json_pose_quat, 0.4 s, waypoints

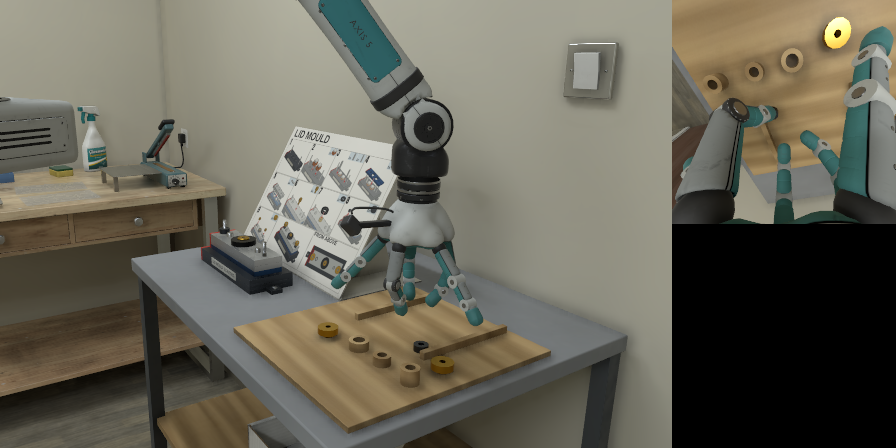R 419 -476 82, 0 1 -100, 99 -10 0, 44, tips 0 -30 146, 109 -35 133, 17 24 146, -17 24 146, -112 -37 129. Base. Camera -347 -787 413, 84 48 -26, 50 -87 1
{"arm": {"position": [0.419, -0.476, 0.082], "rotation": [0.004, -0.743, -0.670, -0.003], "gripper": 0.044, "thumb": [0.000, -0.030, 0.146], "index": [0.109, -0.035, 0.133], "middle": [0.017, 0.024, 0.146], "ring": [-0.017, 0.024, 0.146], "little": [-0.112, -0.037, 0.129]}, "base": [0.000, 0.000, 0.000]}

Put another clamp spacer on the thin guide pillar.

{"arm": {"position": [0.411, -0.497, 0.054], "rotation": [0.002, -0.747, -0.665, -0.001], "index": [0.112, -0.036, 0.129], "ring": [-0.017, 0.024, 0.147], "little": [-0.112, -0.037, 0.130]}}
